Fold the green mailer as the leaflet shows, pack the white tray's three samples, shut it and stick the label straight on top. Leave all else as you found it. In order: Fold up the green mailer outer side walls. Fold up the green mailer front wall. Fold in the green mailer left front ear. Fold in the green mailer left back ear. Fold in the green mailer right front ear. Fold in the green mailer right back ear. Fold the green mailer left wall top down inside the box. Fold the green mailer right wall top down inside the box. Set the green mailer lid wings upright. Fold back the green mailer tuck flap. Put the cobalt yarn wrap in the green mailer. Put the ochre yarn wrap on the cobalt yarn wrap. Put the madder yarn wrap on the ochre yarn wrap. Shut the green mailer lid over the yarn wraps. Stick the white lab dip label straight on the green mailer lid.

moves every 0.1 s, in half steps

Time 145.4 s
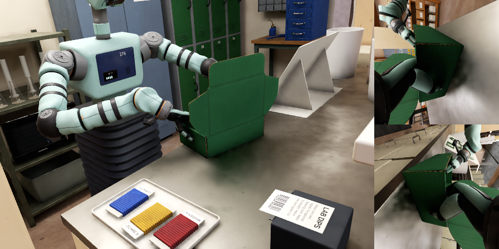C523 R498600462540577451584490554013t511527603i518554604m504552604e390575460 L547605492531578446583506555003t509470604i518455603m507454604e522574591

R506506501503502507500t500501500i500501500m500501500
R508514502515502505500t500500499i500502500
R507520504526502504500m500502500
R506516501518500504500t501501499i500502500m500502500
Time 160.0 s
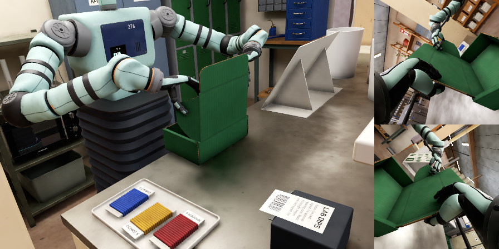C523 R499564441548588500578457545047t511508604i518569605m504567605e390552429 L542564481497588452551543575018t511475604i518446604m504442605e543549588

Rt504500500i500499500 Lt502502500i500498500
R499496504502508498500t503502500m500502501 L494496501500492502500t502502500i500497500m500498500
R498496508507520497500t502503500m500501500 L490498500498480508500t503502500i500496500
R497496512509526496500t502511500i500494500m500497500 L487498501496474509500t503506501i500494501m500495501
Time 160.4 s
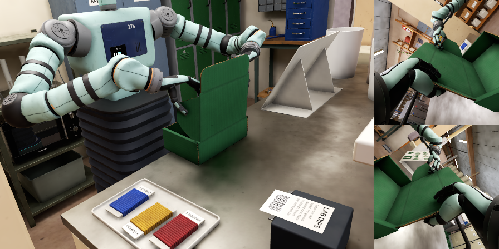C523 R499564442549587498581455538047t511508604i518568605m504568605e389553429 L541564481498587451544545578024t510479604i518443605m504443604e543549589

R497496512511528494500t503520498i500488499m500494499 L487496501495472511500i500494501m500493501
R500498510511528494500t504530493i500482496m500491498 L488496499495472511500t504507500i500494500m499492501
R504498511510526494500t503524494i500488497 L488498497496474509500t505501500i500498500
R506498511508524493500t503514496i500496498m500497499 L489500495494476509500t507502500i500498500m499493501
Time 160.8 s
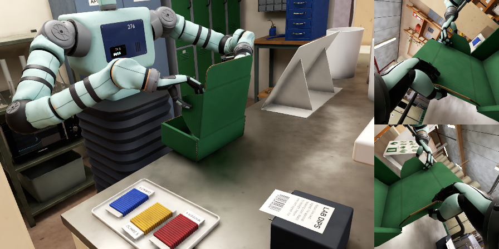C523 R499564444552585495585450518014t512529601i518552603m504560603e388560433 L539563480502586448524550583037t508487604i518436605m504438604e542550593

R504498511508522493500t502498501i500504502m499500501 L489500495494478509500t508500500i500501500m499495501
R507496514508522493500t501486504i500510503m499504502 L485500493494478507500t508499500
R513496517506522493500t501484504i500510503 L480498487494480507500t505497500m500498501
R511498515503516495500t502487502i500507501m500503501 L484498488495484505500t502491500i500504500m500502500
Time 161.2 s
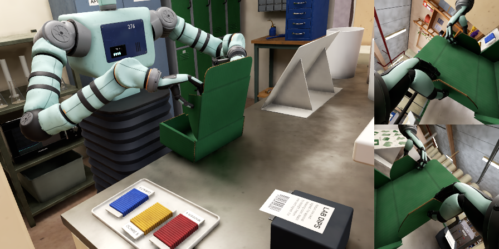C523 R501563446554583490584445501030t510518604i518560605m503562605e391569440 L536563478505584445508554584039t512488604i518437605m503435605e538557592

Rt503493500 Lt502485498i500507499m500504499
Rt504496500 Lt502482497i500509498m500505499
Rm500501500 Lt501501500i500497500m500499500
Rt505501501 Lt501507501
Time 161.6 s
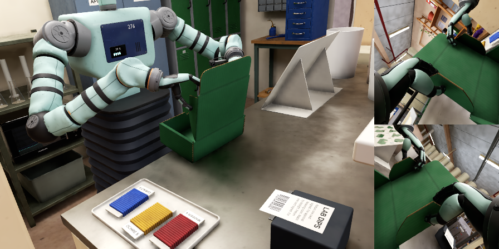C523 R502563447555583489583445498040t511510604i518563605m503563605e393571442 L535564478506583444505555583023t512477603i518444604m503439604e536560592

R499498504t504500500 Lt502510501i500493501m500497501
R488498508498492502500t502507500i500496500m500498500 L492496510501508496500t503506501
R475500511493484505500t501509499i500495499 L485498523504514493500
R480498508495488503500 L488498518503510495500
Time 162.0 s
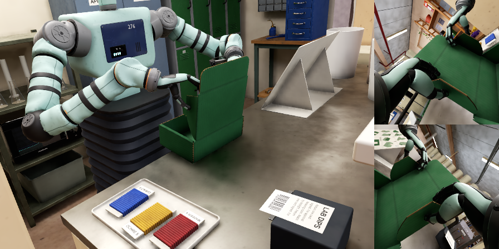C523 R500564448554584490584446505035t512513604i518560605m503562605e390568440 L534563480506583445511554583039t511488605i518437605m504437605e538557594

Rt500502500i500503500m500502500 Lt503499500
R498498502 Lt503498500
Rt501500500 Lt504497500
Lt503496500
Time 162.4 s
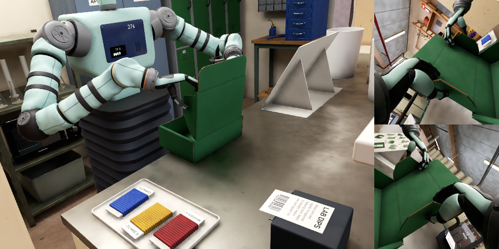C523 R499564448554584491584446506036t511514604i518563605m503564605e389567439 L534564481505584445512554583039t512488605i518437605m504437605e538556595

R498496502500498500500t502502500 L497498503500502500500t503496500
R493498503498496502500t502501500i500502500m500501500 L497498505500504498500i500499500m500498500
R482498508493486503500t503501500 L491498514503514495500
R470496514489476504500i500502500m500501500 L484498527505524489500t503499499i500498500m499498500
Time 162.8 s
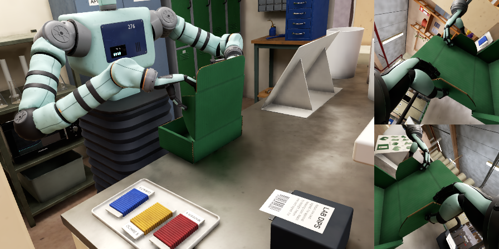C523 R497564449553584492584448512038t512513604i518564605m503564605e387565437 L533564482504584446518552583038t513486605i518436605m504436605e539554596

R471496510489474506500m500501500 L486498528505526487500m499498500
R478498505489474506500t501500500i500501500m500502500 L494496519505526489500t502500499i500498500m499498500
R483498502489476504500i500501500m500501500 L499498514504524491500t501500500m500498500
R486498499491476504500t501499500i500502500m500502500 L499498512504524491500t500501500i500498500m500497500
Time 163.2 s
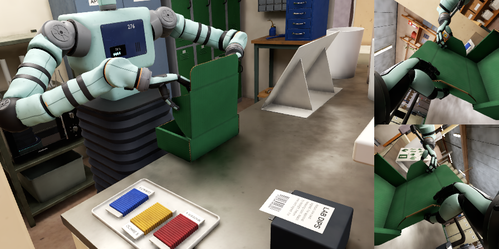C523 R492564450552585494582453533040t514513604i518565605m503566605e381555431 L531564487502585448539547579041t515487604i518434605m503433605e542546599

R490498498489474504500t500498500i500503500m500503500 L500498510505524489500t500502500i500497500m500496500
R493498496487474503500i500502500m500501500 L503498507503526486500t499502500i500498500m500498500
R495498495487472503500t499496500i500504500m500504500 L505498505501528486500t499505500i500496500m500498500
R495498495487472503500t499498500i500501500m500501500 L505496503501528486500t498502500i500498500m501500500
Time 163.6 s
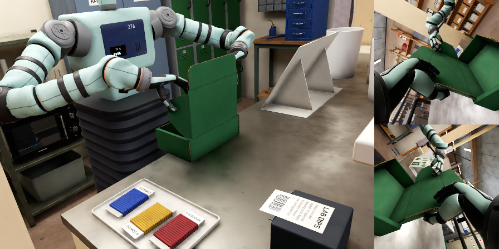C523 R491564449551586497574459553045t514510605i518568605m503568605e381547427 L532564488500586449558541570046t514490604i518432605m503430605e543545597

R495498495487472503500t499495500i500505500m500505500 L503498503501528486500t499505500i500495500m500496500
R495494495487474503500 L503496505501526486500m500497500
R489470502492482500500 L500472510502518492500
R479442510 L492442519
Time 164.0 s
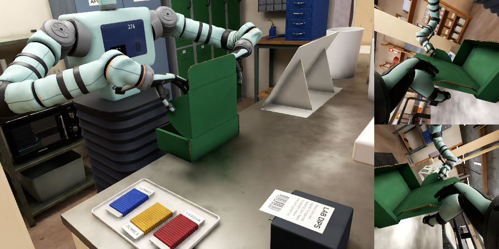C523 R489562448550587498564465569054t513506605i518573605m503573605e383543425 L533562489498587450573535558054t513494604i518427605m503427605e545543594

R467438521 L481436533
R456448531 L470448545
R468468526 L474468535
R487486512 L489488514500500500500
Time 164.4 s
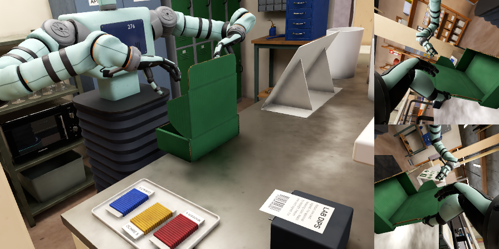C523 R482551453550587498563465569055t513506605i518573605m503573605e377535424 L529551497499587450574535558055t513494604i518427605m503427605e545536601

L500498500
hold
R500500500
hold
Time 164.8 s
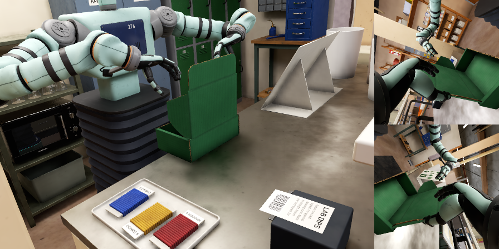C523 R483551453550587498563465569055t513506605i518573605m503573605e378535424 L529551496498587450574535558055t513494604i518427605m503427605e545536601

R495496505
R493496505 L497494505
hold
hold
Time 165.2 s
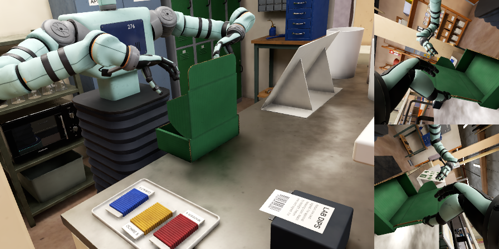C523 R482551454550587498563465569055t513506605i518573605m503573605e377535424 L529551497499587450574535558055t513494604i518427605m503427605e545536601

hold
R502494502504508501500t500501500i500499500m500499500 L487506503505486505500t500498500i500502500m500501500
R501488504510518502500m501500500 L474512507508472512500t500497500i500503500m500503500
R501488506512522503500t500505500i500496500m500498500 L469514510507468514500t500493500i500504500m500502500
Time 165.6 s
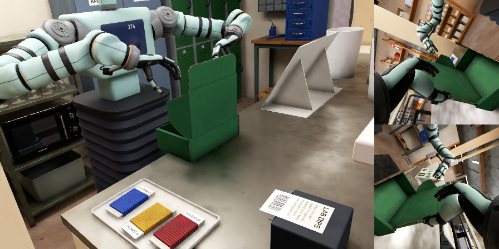C523 R482551454549587498568463563054t513506605i518573605m503573605e377534424 L527553497500588453565536567053t513493604i518428605m503428605e545535603

R500488508514522503500t500502500i500498500m500498500 L469514510507468514500t500497500m500502500
R503488507514522501500t500506500i500496500 L472516506507468514500t500495500i500504500m500502500
R503488503512522501500t500501500i500499500m500498500 L473516502507468514500t500488499i500508499m500505499
R503490503512524503500t500503500i500497500m500499500 L476518499507468514500t499500500i500501500m500501500
